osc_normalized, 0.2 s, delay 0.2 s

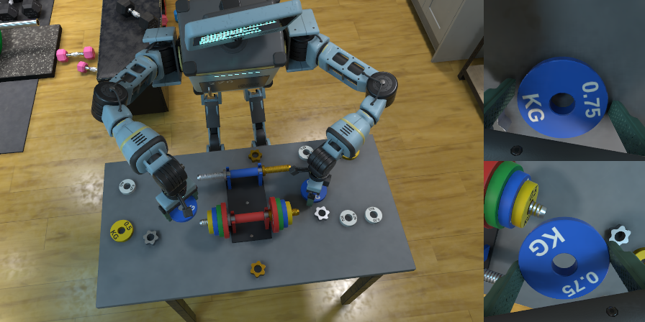R 611 -218 995, 0 -1 -100, 59 -81 0, 95. L 523 242 813, 1 1 -100, -90 43 0, 110. Base. Camera 1121 -59 2151, -49 3 -87, 11 99 -2

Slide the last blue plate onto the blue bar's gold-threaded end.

[0.000, 0.000, 0.000, 0.000, 0.000, 0.000, -0.54, -0.001, -0.002, 0.002, 0.000, 0.000, 0.000, -0.27, 0.000, 0.000, 0.000]
